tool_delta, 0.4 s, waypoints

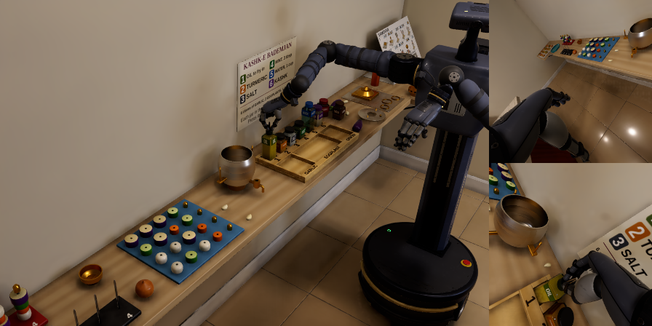R 117 1021 1896, -1 100 6, -100 -2 9, 1, tips 18 40 123, 23 56 124, 6 56 124, -10 42 57, -22 41 52. L 541 825 1459, 0 100 0, 86 0 51, 96, tips 15 12 123, 21 -106 124, 4 -106 125, -13 -107 122, -28 -104 102. Base. Camera 1192, 1 53 85, 100 -1 0

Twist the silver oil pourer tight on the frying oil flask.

R500500502500500500524t496486501i500509501m501510501r500499508l501499506 L500499500 B500500500
